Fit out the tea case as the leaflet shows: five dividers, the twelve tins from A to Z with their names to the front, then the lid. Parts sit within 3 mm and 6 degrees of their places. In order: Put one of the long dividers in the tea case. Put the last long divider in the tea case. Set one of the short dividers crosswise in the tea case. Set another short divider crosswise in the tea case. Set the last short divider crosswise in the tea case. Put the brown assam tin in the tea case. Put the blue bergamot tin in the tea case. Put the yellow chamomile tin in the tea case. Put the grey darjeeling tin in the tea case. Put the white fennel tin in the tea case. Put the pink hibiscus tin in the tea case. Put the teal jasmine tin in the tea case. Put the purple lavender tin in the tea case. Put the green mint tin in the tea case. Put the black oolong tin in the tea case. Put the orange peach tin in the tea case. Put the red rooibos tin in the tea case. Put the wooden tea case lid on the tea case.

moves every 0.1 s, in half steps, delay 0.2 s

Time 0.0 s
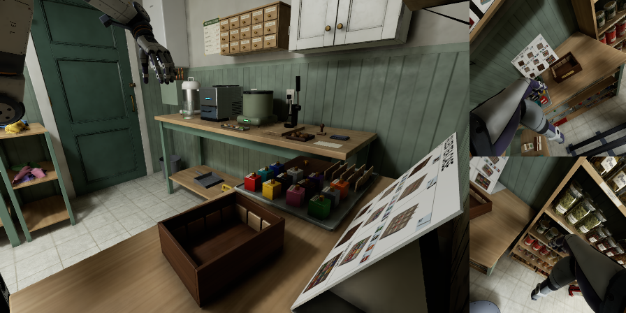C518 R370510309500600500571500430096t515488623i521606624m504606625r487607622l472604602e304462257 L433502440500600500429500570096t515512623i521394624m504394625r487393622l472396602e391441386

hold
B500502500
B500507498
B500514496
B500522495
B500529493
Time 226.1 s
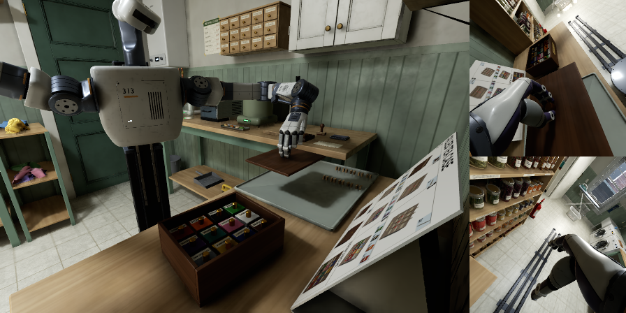C518 R374509332500600500443500418096t515488623i521606624m504606625r487607622l472604602e310481375 L538562425500600500554500584012t515467624i524439625m506441625r490457556l478459551e539522521

L431498404499502501500
L433498405
L431498404500502500500
L433496405500504500500
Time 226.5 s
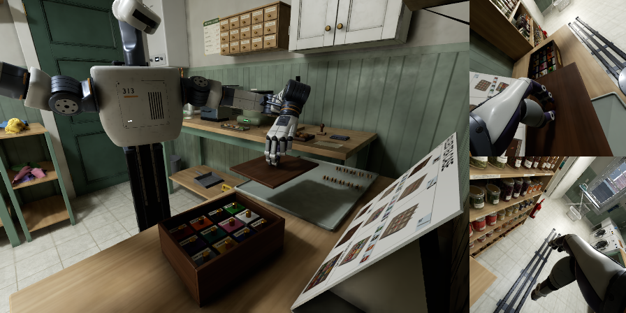C518 R374510332500600500443500418096t515488623i521606624m504606625r487607622l472604602e310481375 L525562406500600500555500583012t515467624i524439625m506441625r490457556l478459551e542535500

L431498404e490522391
L433498405
L433498405499502499500
L433498405499504499500
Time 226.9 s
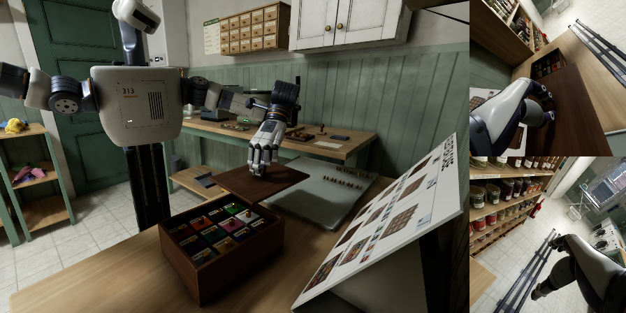C518 R374510332500600500443500418096t515488623i521606624m504606625r487607622l472604602e310481375 L511562387500600501557500582012t515467624i524439625m506441625r490457556l478459551e540540478

L433502405
L437510410
L443518418499502501500
L455522437
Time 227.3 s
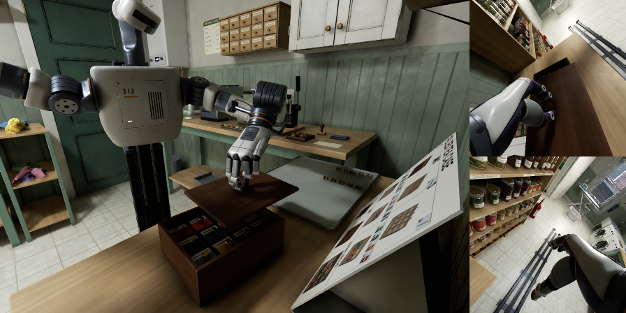C518 R374510332500600500443500418096t515488623i521606624m504606625r487607622l472604602e310481375 L498563367500600501558499581012t515467624i524439625m506441625r490457556l478459551e533542457

L471516458
L485508478499500499500
L494502492
hold
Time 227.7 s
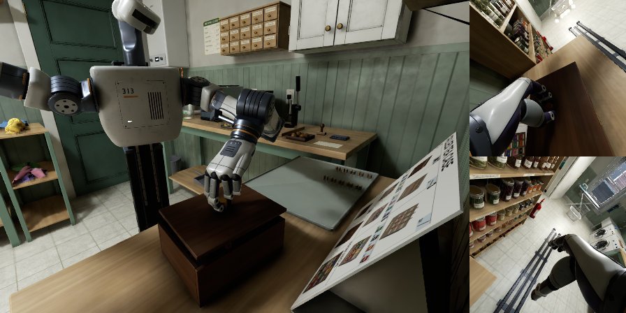C518 R374510332500600500443500418096t515488623i521606624m504606625r487607622l472604602e310481375 L490567355500600501559500581012t515467624i524439625m505441625r490457556l478459551e527543448

hold
hold
hold
hold
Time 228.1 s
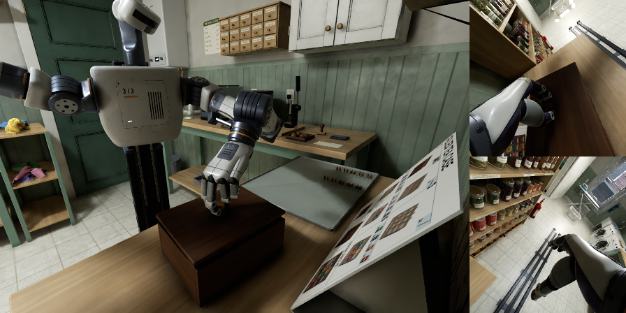C518 R374510332500600500443500418096t515488623i521606624m504606625r487607622l472604602e310481375 L489567355500600500559500581012t515467624i524439625m506441625r490457556l478459551e527543447

hold
Li498508497m501505497
L500500503499498501500
L499504504
L499508504499498501500
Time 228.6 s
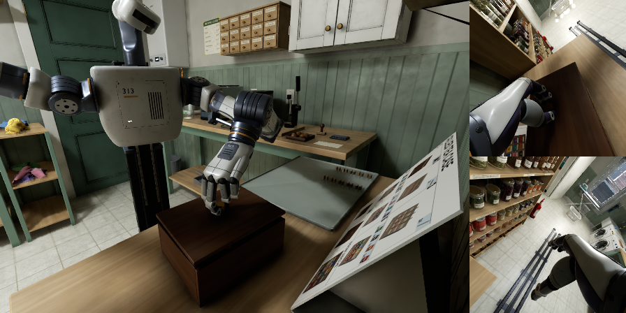C518 R374510332500600500443500418096t515488623i521606624m504606625r487607622l472604602e310481375 L489567355500600500559500581012t515468624i524439625m506441625r490457556l478459551e527543448

L499512501
L500516500
L500512500
L499508501
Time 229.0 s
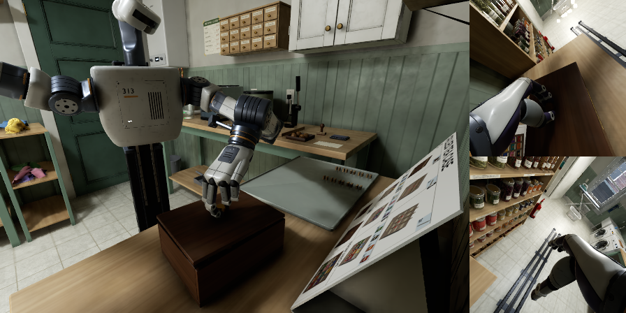C518 R374510332500600500443500418096t515488623i521606624m504606625r487607622l472604602e310481375 L489570355499600499558501582012t515468624i524440625m507441625r490457556l478459551e527545449

hold
hold
hold
hold
hold
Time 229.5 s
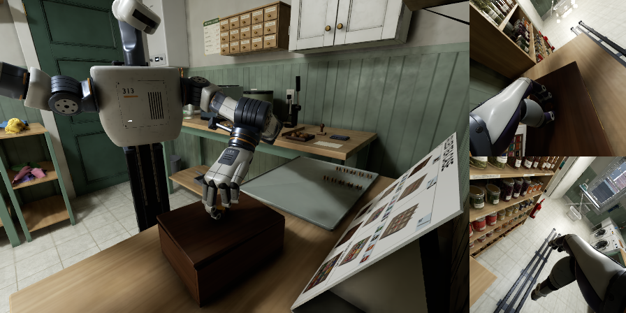C518 R374510332500600500443500418096t515488623i521606624m504606625r487607622l472604602e310481375 L489570355499600499558501582012t515468624i524440625m507441624r490457556l478459551e527545449

L503506503501494499500
L507504504500490500500
L506504508500490500500
L504504510501492501500
L500500506503498500500
L499498504501504499500t503489497
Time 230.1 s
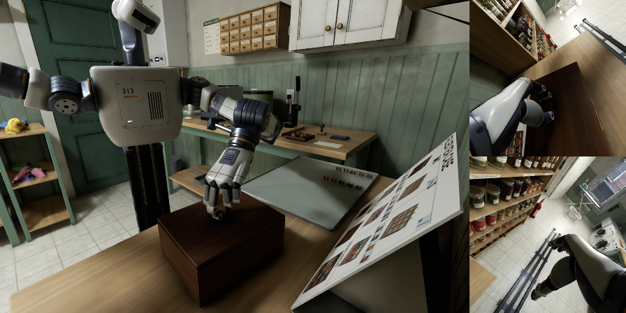C518 R373510332500600500443500418096t515488623i521606624m504606625r487607622l472604602e310481375 L490570356499600499553502585012t514467624i524439625m507440625r490457556l478459551e528546451

L500498500500508500500
L503500497500510500500
L507500498500510500500
L508498500500510500500
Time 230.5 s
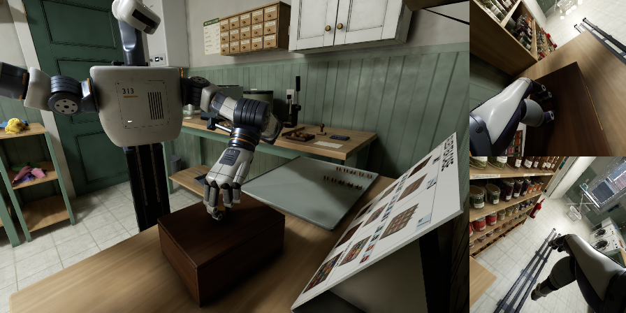C518 R374510332500600500443500418096t515488623i521606624m504606625r487607622l472604602e310481375 L490571356499600499555501583012t515467624i524439625m507440625r490457556l478459551e527545450

L507498504
L507500507500500500500
L504500507500494500500e507496510
L502502504501490499500e506496506
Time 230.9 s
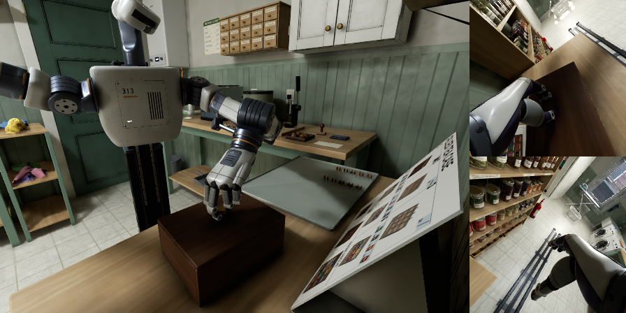C518 R373510332500600500443500418096t515488623i521606624m504606625r487607622l472604602e310481375 L490571356499600499560501580012t516466624i524438625m507440625r490457556l478459551e527545450

L502502504501492499500
hold
hold
hold
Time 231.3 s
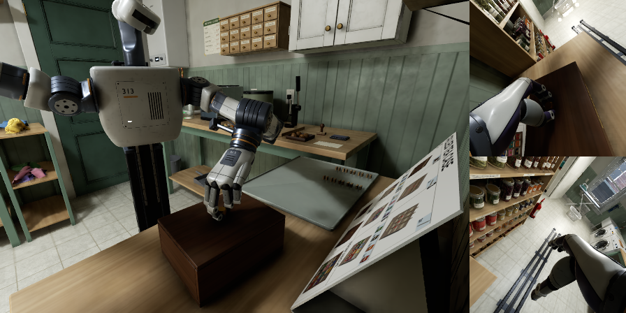C518 R373510332500600500443500418096t515488623i521606624m504606625r487607622l472604602e310481375 L490571356499600499556501583012t515466624i524438625m507439625r490457556l478459551e528545450

hold
L501498501500500500500
hold
hold
hold
L500498500
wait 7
L500500500t501491497i499507498m499505498
Lt500497499i499503499m500502499
Lt500501500i500499500m500499500
Lt500503500i500497500m501497500
Lt500504500i500495500m500495500
Lt500507500i500493500m500492500r500502503l500501503
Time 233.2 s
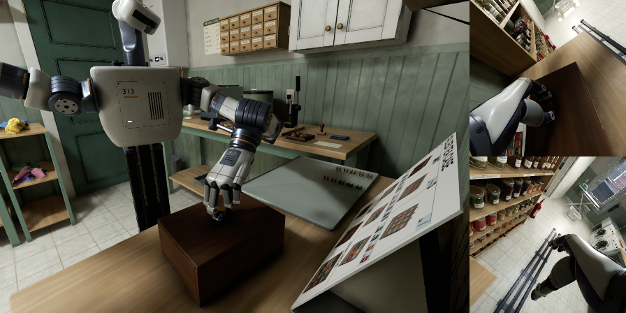C518 R374510332500600500443500418096t515488623i521606624m504606625r487607622l472604602e310481375 L490571356499600499556501583016t515468625i524437625m507438625r490457556l478459551e528545450

Li500496500m499494500r500502506
Lt500503500m500497500r500500505l501503504
L500498500r500500503l501501504
L501476501r500500502l501501504
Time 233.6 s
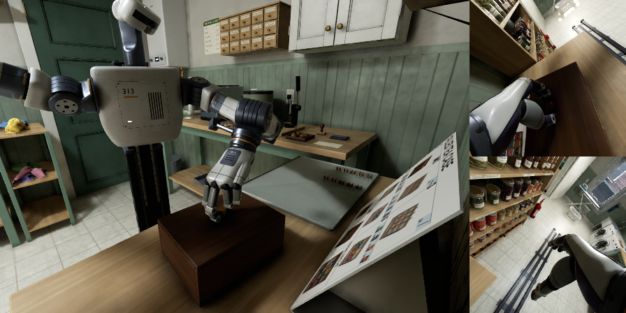C518 R374510332500600500443500418096t515488623i521606624m504606625r487607622l472604602e310481375 L490571356499600499556501583029t515475625i524431625m506431625r490459561l478460555e528545450

L504448507r500500502
L510430515r500500502l500500502
L518430528t500505500i499496500m499496500r500500502
L534452552t500508500i499493500m499493500l500500501
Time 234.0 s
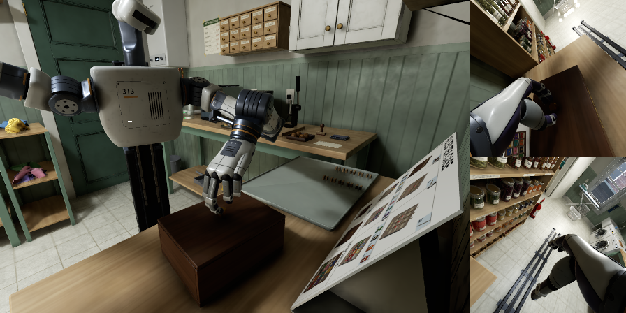C518 R374510332500600500443500418096t515488623i521606624m504606625r487607622l472604602e310481375 L491562357499600499556501583029t515475625i524431625m507431625r490459564l479461558e529541450

L547480572t500507500i500494500m500494500r500501501
L560498591r500501501
L565500597
L568502603r500500501
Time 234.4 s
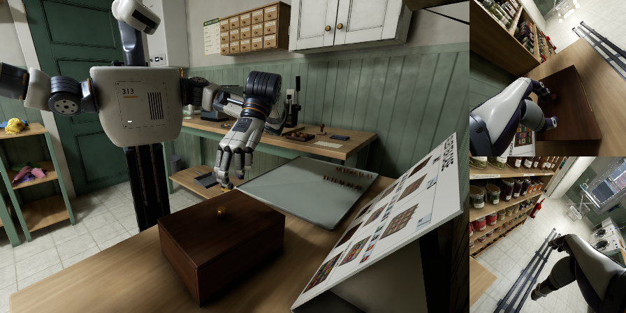C518 R374510332500600500443500418096t515488623i521606624m504606625r487607622l472604602e310481375 L500556370499600499556502583042t515482625i524425625m506425625r490460565l479461559e536539462

L565500600
L560500593e521480606
L551500579
L538500558
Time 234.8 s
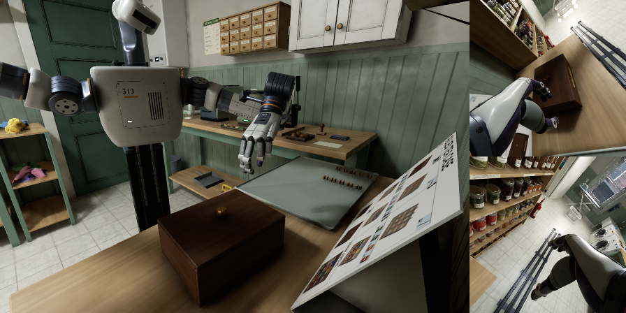C518 R374510332500600500443500418096t515488623i521606624m504606625r487607622l472604602e310481375 L513556390499600499556502583043t515482625i524424625m507424625r490460566l479461559e541538484

L522500535
L510500515
hold
hold
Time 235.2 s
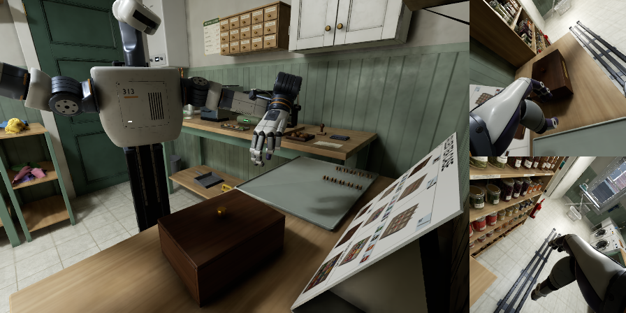C518 R374509332500600500443500418096t515488623i521606624m504606625r487607622l472604602e310481375 L518556399499600499556501583043t515482625i524424625m507424625r490460566l479461559e542535494

hold
hold
hold
hold
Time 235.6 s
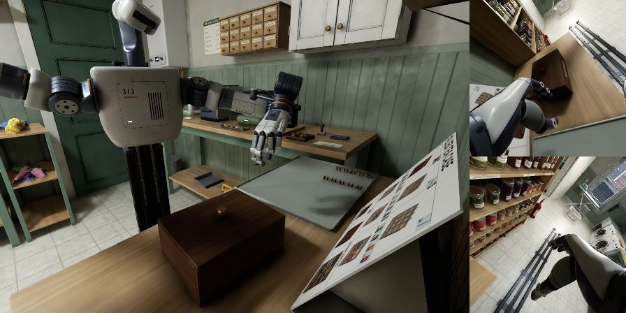C518 R374509332500600500443500418096t515488623i521606624m504606625r487607622l472604602e310481375 L518556399499600499556501583043t515482625i524424625m507424625r490460566l479461559e542535494

hold
hold
hold
hold
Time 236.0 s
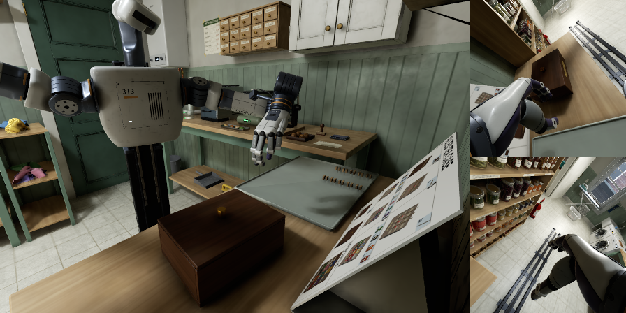C518 R374510332500600500443500418096t515488623i521606624m504606625r487607622l472604602e310481375 L518556399499600499556501583043t515482625i524424625m507424625r490460566l479461559e542535494

done
